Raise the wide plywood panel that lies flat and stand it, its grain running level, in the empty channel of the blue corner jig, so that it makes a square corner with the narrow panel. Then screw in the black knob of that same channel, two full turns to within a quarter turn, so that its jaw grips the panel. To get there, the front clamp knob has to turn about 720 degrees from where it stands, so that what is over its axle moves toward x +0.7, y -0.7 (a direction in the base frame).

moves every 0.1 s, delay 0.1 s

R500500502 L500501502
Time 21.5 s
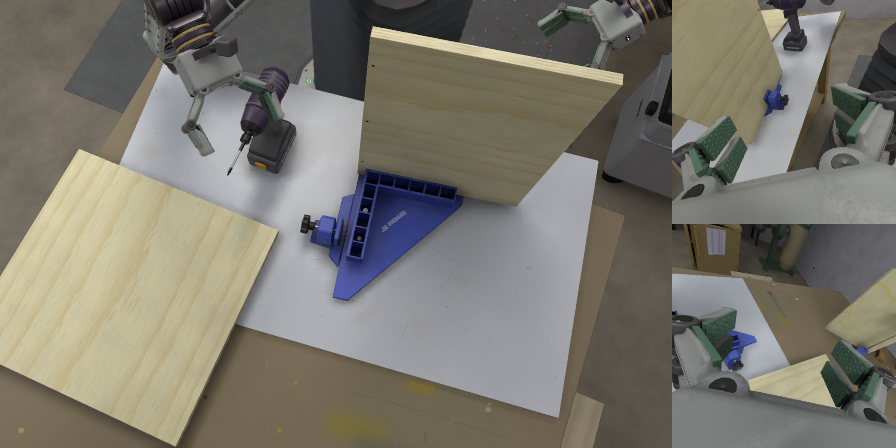C572 R467706351544547424419484444112e417767439 L605736410423558475472503596112e670756507

R500497502 L501498502
R501491502e499487498 L501491502e499489497
R501483502e499479499 L501483501e499481497
R500476502e498473498 L500476502e499475497
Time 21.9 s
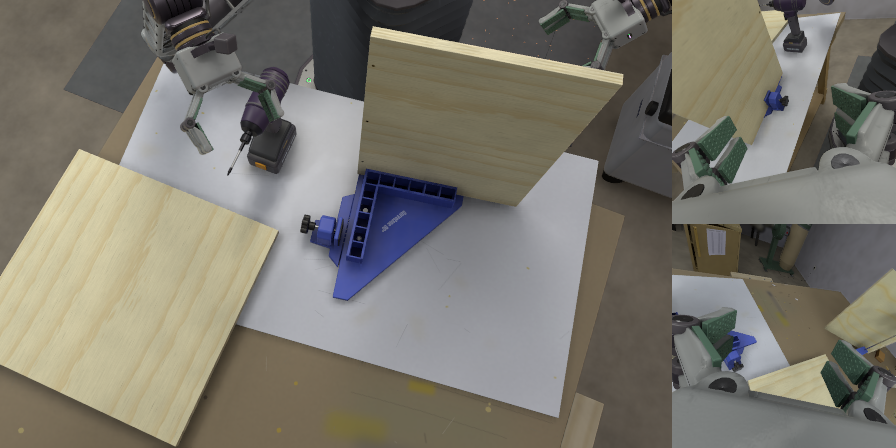C572 R467702351544547424419485444112e417763438 L605731409423558475472503596112e670752507

R500475502e498472497 L500476502e499476496
R501478502e499475498 L500479502e499478497
R501479502e499475499 L501480501e499477497
R501482502e500478500 L501483501e499478499
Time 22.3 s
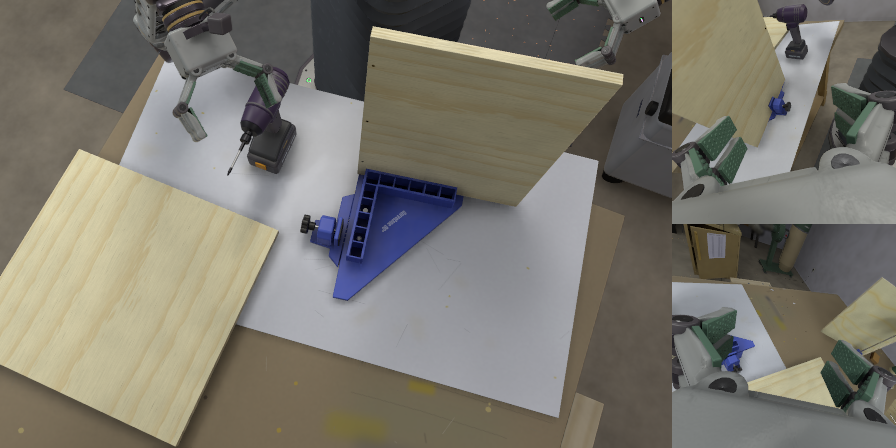C572 R467691351544548424419485444112e417752438 L605721410423559475472503596112e670742506

R500489502e500484502 L501489502e499483500
hold
hold
hold
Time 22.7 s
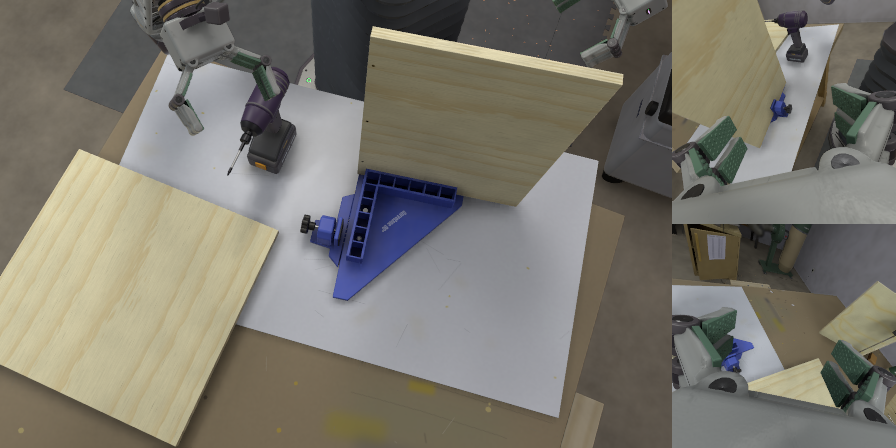C572 R466689351544548424419485444112e417749439 L605718410423559475472503596112e670739507

L500499501
R501499502
R498500503500500499463
R493503505500501497500
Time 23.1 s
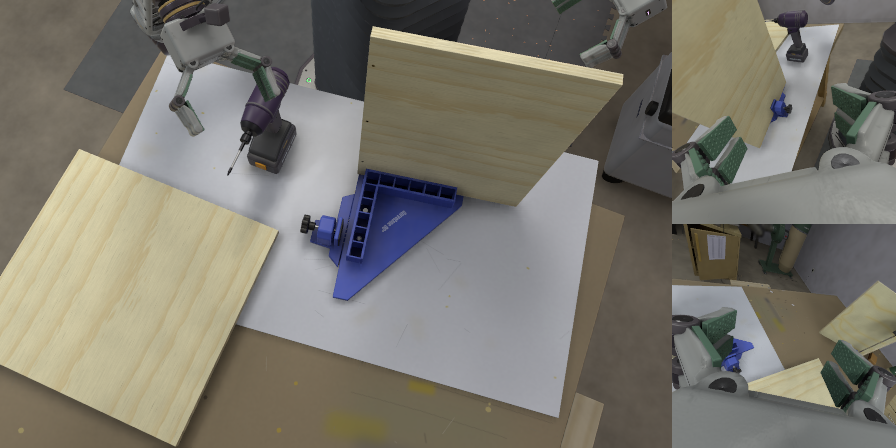C572 R466689351544547424419485444110e417750439 L605718409423559475472503596112e670739507

R484508507501502494500
R474513510502503490500
R465518512503504486500
R459520514504505484500
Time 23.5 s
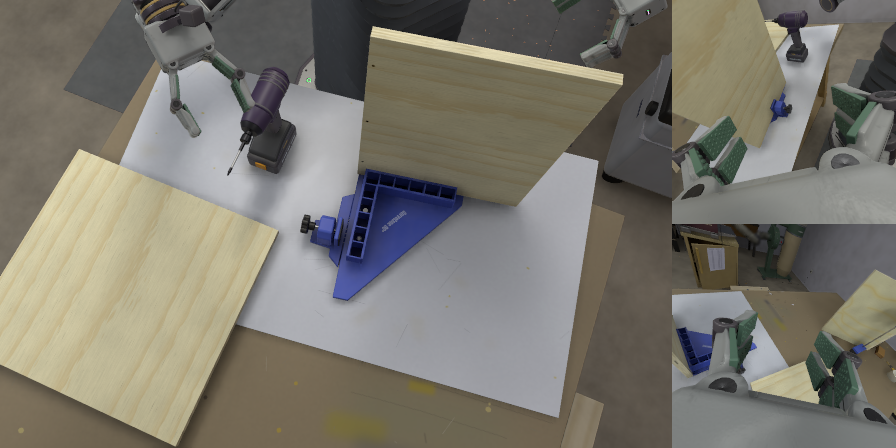C572 R455694355547543423415499447075e422760443 L605718410423559475472503596112e670739507

R456522515504506484500
R457522515504506484500
R457522515504505483500
R457521515504505484500
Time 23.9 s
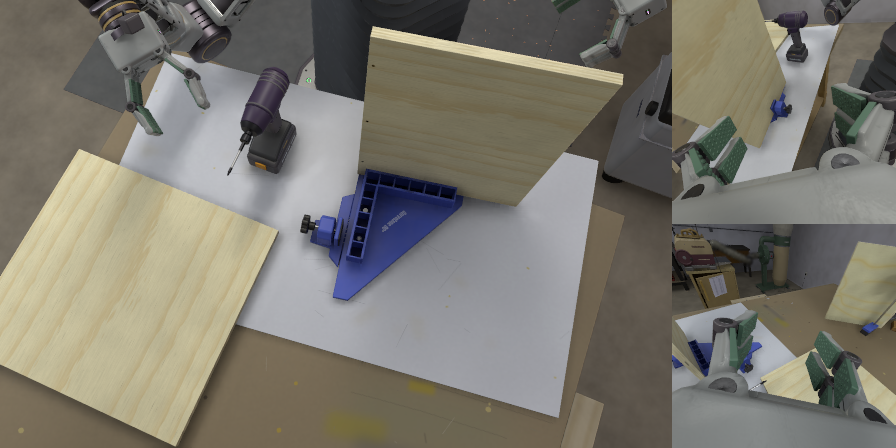C572 R436704360551535421414524455075e430772449 L605718410423559475472503596112e670739507

R456521515504506484500
R456522515504506483500
R456522515503506483500
R456521514503505484500e501505510
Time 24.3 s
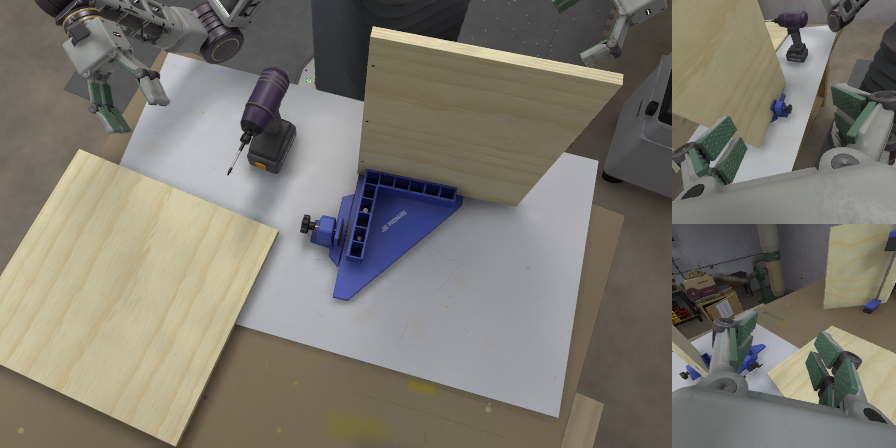C572 R417713366552526419420547464075e435778452 L605718410423559475472503596112e670739507

R457521514504505484500e494501517
R456522515504506483500e494501514
R456522516504506483500e497500506
R457522515504506484500
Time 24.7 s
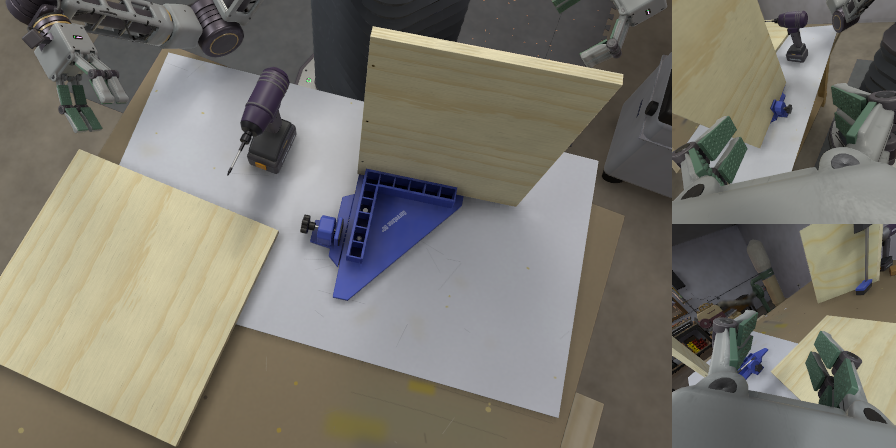C572 R397723372551518416432568474075e434779458 L605718410423559475472503596112e670739507

R457520514504506484500
R457521514504505484500
R456522514504505483500e487493513
R456523515504506483500e486493516
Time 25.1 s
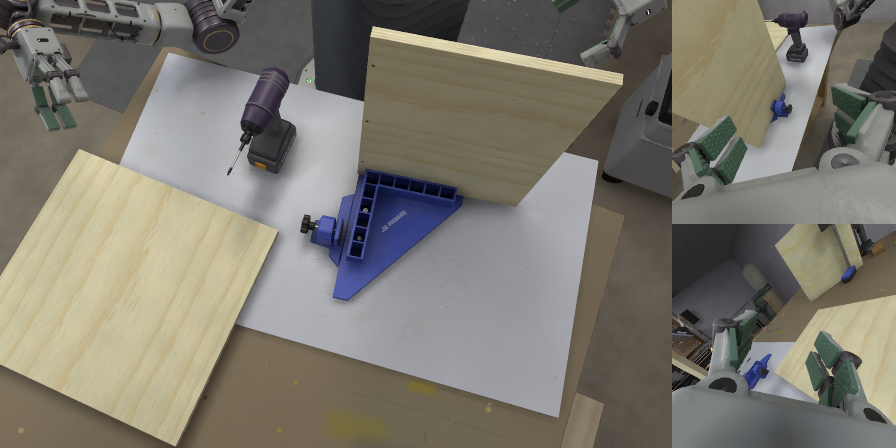C572 R378732377548511413450585483075e430777461 L605718409423558475472503596112e670739507

R457525515504506484500
R458528513503506484500
R461532511503506485500
R465537510504506486500
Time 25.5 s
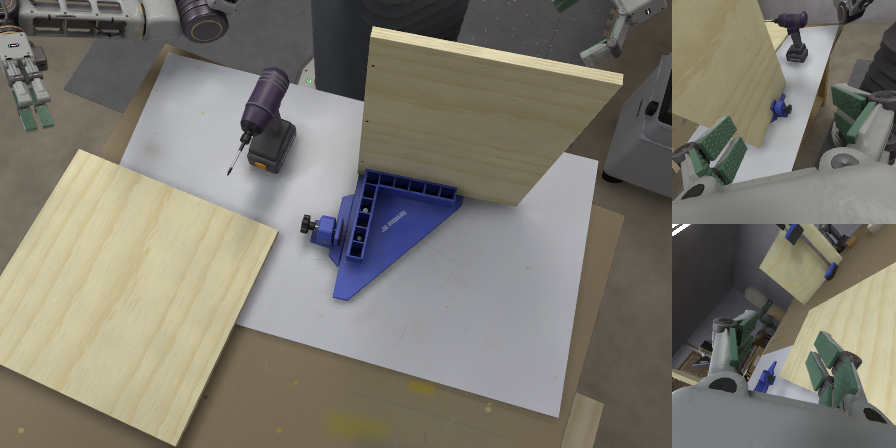C572 R359744383543504410472595491075e425774464 L605718410423558475472503596112e670739507

R469541508504505487485
R473545506503504488500e493492499
R478548504502504490500e494493497
R485550501502504492500e495495498
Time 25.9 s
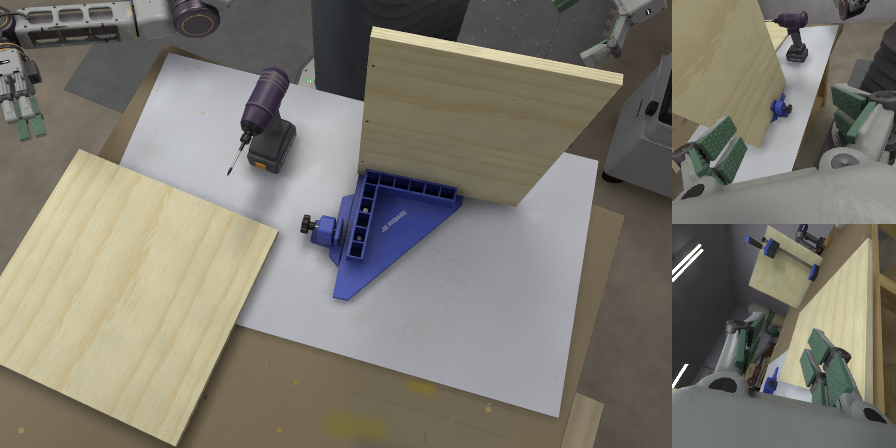C572 R346766385537500407491600496060e422770464 L605718410423559475472503596112e670739507

R490552500502503493500e495494499
R494553498502502495500e493492497
R498550497502502497500e492490496
R500545497502502498500e491489495
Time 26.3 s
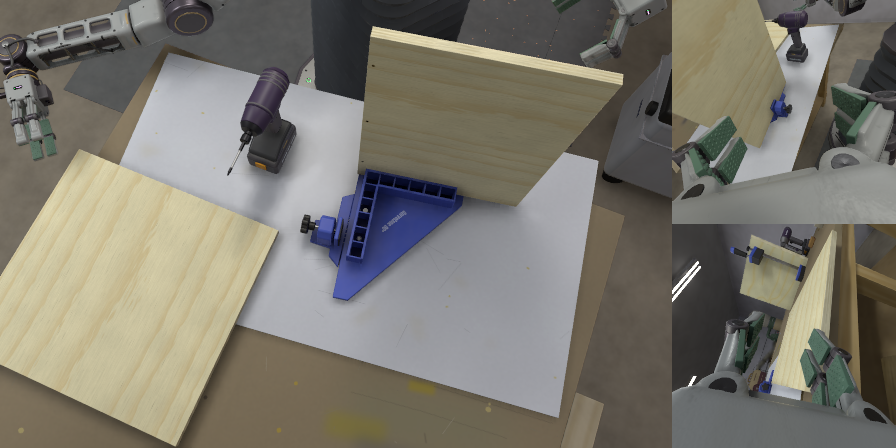C572 R344788384534499406498600499060e419767463 L605718410423559475472503596112e670739507

R501537498501501498500
R501527499
R500517499
R500508500
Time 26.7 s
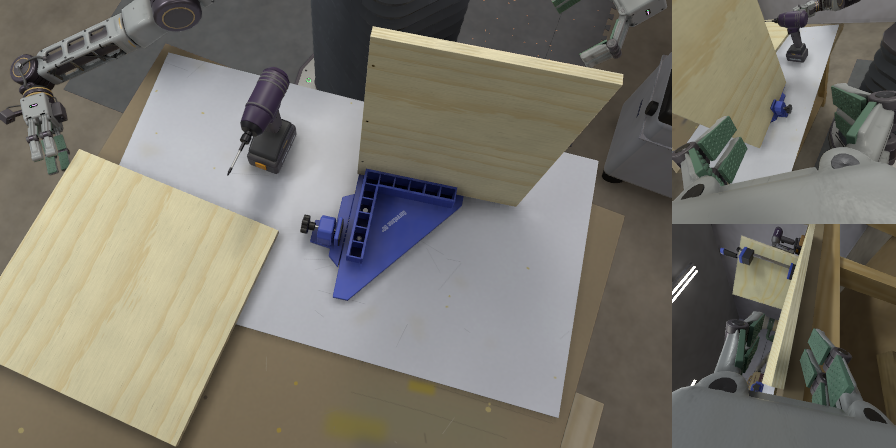C572 R344798383534499406500600499060e413758461 L605718410423559475472503596112e670739507

hold
hold
hold
hold
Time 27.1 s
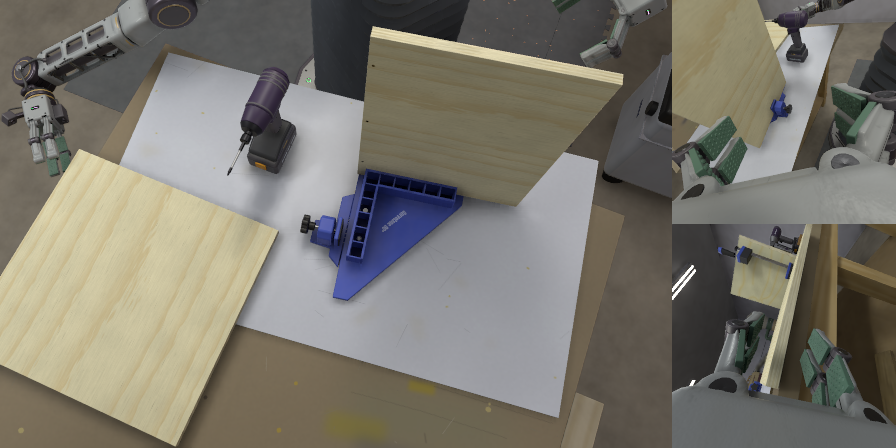C572 R344799383534500406500600500060e413758461 L605718410423559475472503596112e670739507

hold
R499501502
hold
hold
hold
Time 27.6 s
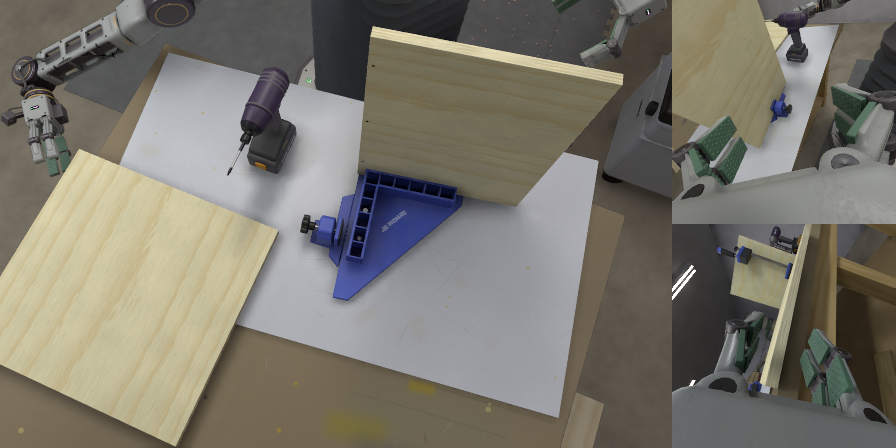C572 R344799383534500406500600500060e412757461 L605718410423559475472503596112e670739507

R502500496500500500490
R504501490500500500480
R507501483
R508500479
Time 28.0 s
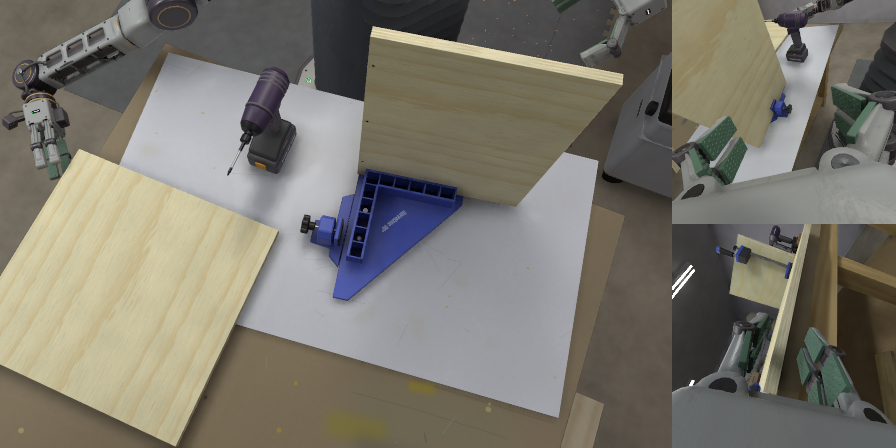C572 R346799379534500406500600500040e414759459 L605718410423559475472503596112e670739507

R508501479
R507501481
R505500485
R504499489500500500460
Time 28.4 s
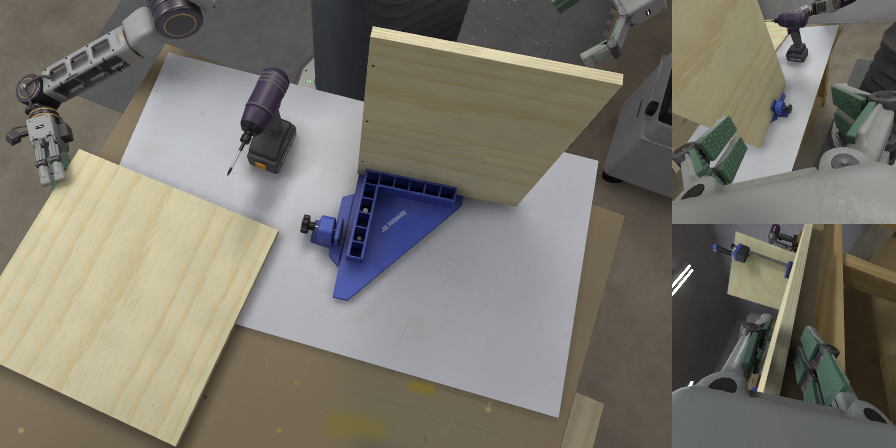C572 R349799370534500406500600500040e416759455 L605718409423559475472503596112e670739507

R502500494
R501501499
hold
hold
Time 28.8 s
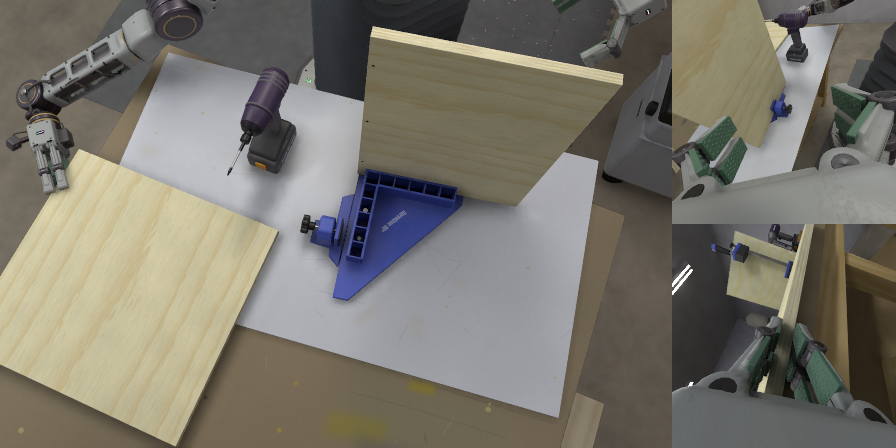C572 R349799368534500406500600500018e416759454 L605718410423559475472503596112e670739507

hold
hold
R500496501500500501500
R500490501501500502500
R501482501501500504500e518523502
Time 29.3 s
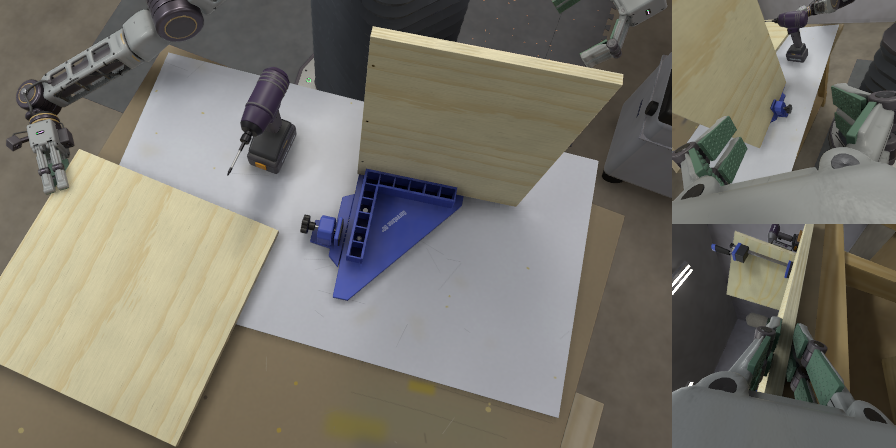C572 R349799368534501406500600501018e418763455 L605718409423559475472503596112e670739507

R502474501500500507500e518522502
R503464500500500509500e515517503
R505456500501500510500e512513504
R506452500501500511500e510509504
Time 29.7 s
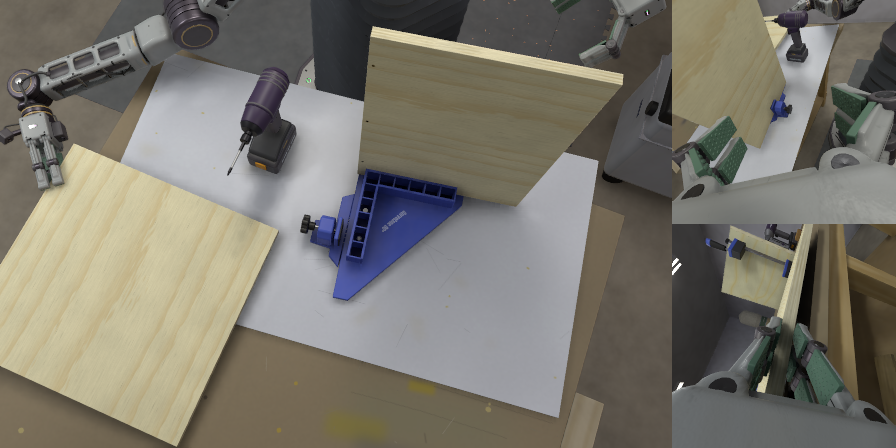C572 R350788367534508406492600506018e425771457 L604718409423559475472503596112e670739507

R508448499501500512500e506506503
R510446498501500512500
R513443497501500513500
R516444497501499513500
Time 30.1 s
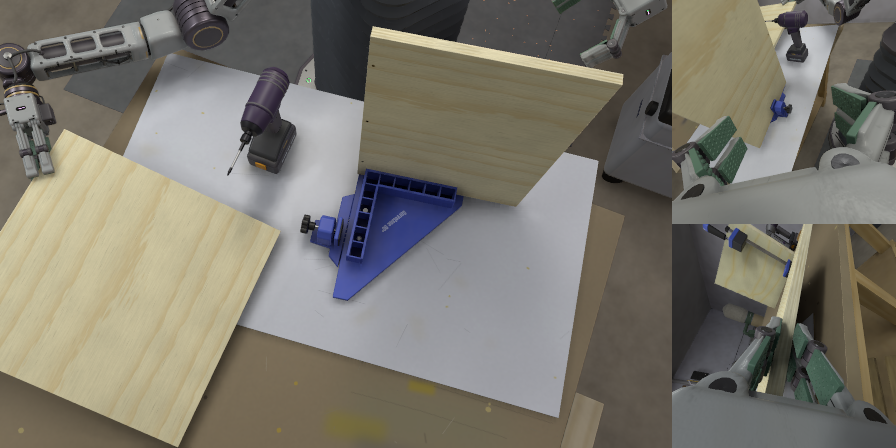C572 R354767366531520407476596513018e427774460 L605718409423559475472503596112e670739507

R518444495501499513500e496496498
R520445494501499513500e494493495
R523446493501499513500e492491496
R524448493501498513500e490488496
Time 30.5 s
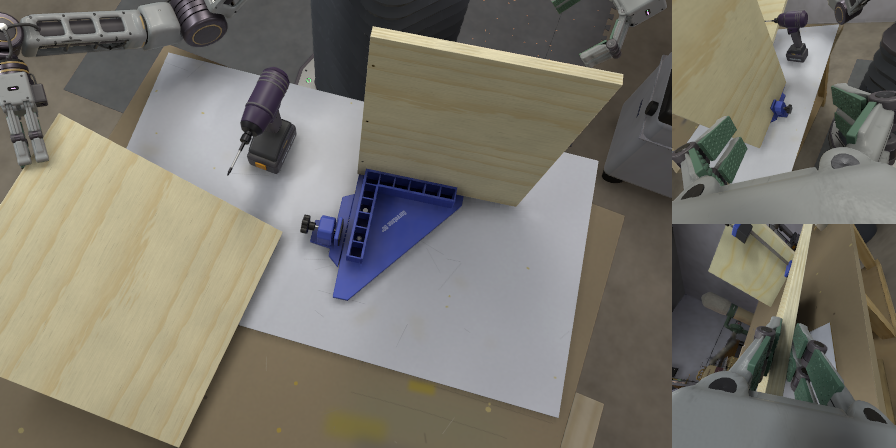C572 R363745362526532409460589520018e424772461 L605718409423559475472503596112e670739507

R527447492501498513500
R529450492502498513500
R531450491502498513500
R533453490502498513500
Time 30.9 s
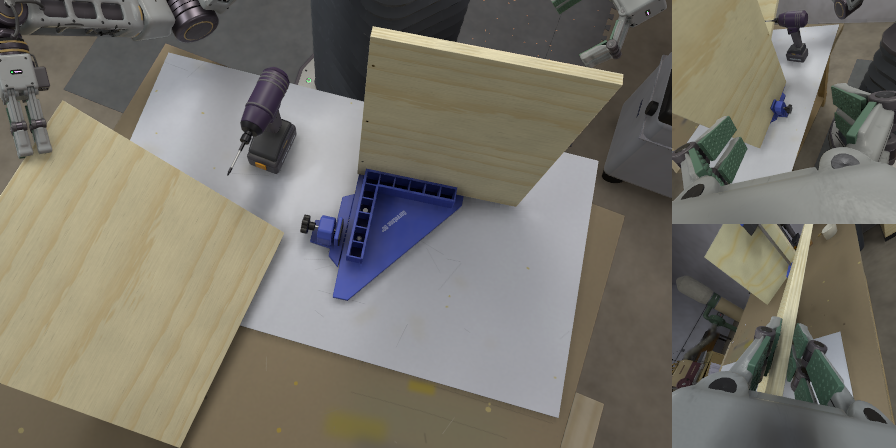C572 R375725357520543412445579526018e419765460 L605718409423559475472503596112e670739507

R535455489502498513500
R536457489502497513500
R538458488502497513500
R540460487502497513500
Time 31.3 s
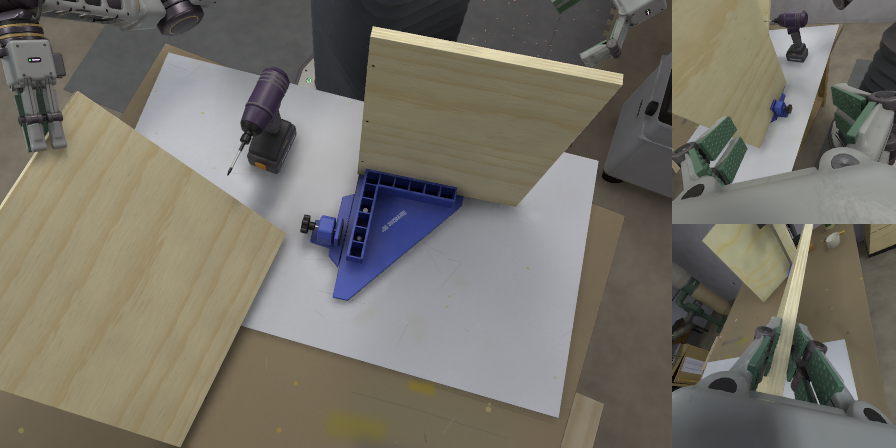C572 R390708351511552415432566532018e412755455 L605718409423559475472503596112e670739507

R542463486502497513500
R544464486502497513500
R544467486503497513500
R546469485503497514500
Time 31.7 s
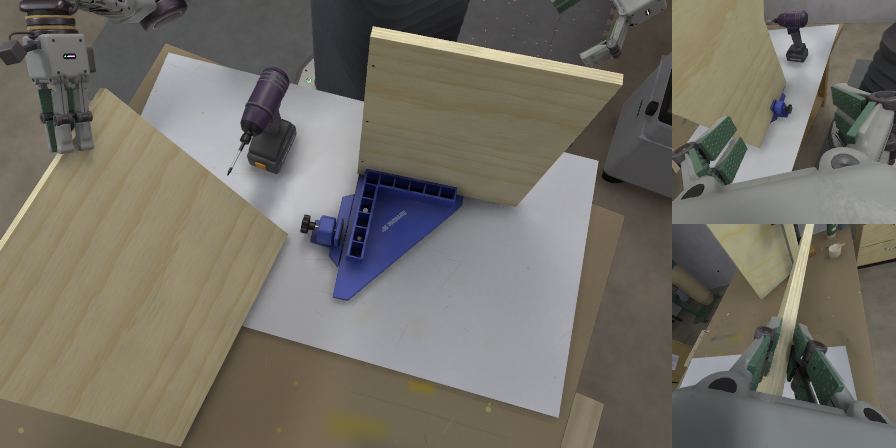C572 R408694344501559419422551536018e408740448 L605718409423559475472503596112e670739507

R547472484503497513500
R547474484503496513500
R548477484503496513500
R549479483503497513500
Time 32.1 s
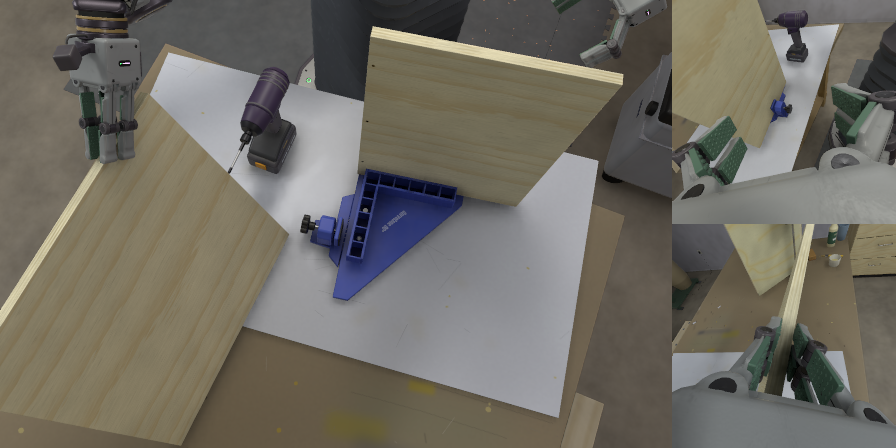C572 R428684335491564424414533538018e408722438 L605718409423559475472503596112e670739507

R550482483503498513500
R550484483503498512500
R548487484503498512500
R544489486503498511500
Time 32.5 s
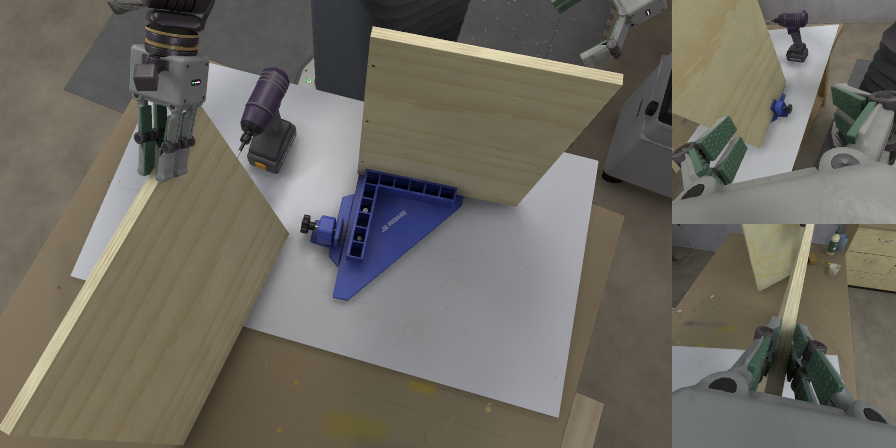C572 R452679325478567429409512539018e413701428 L605718409423559475472503596112e670739507

R537491489502498509500
R527493493501499506500
R517494496499500504500
R509494498498500502500
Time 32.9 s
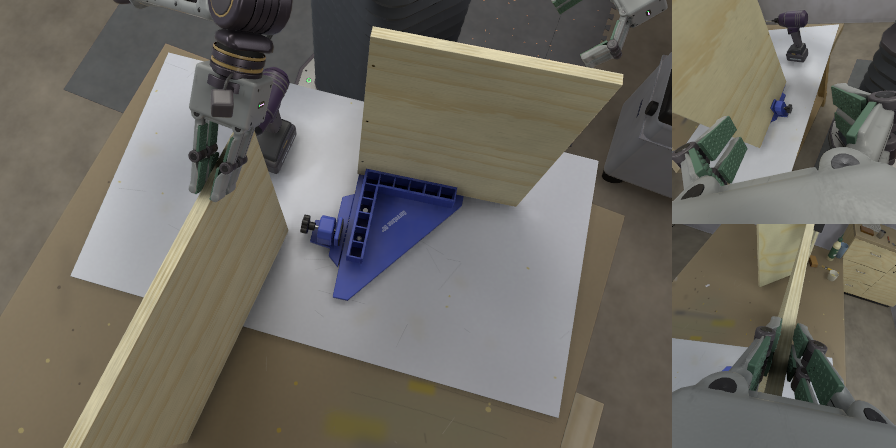C572 R465678321473569433408501538018e420690423 L605718409423559475472503596112e670739507

R503495500
hold
R501495503
hold
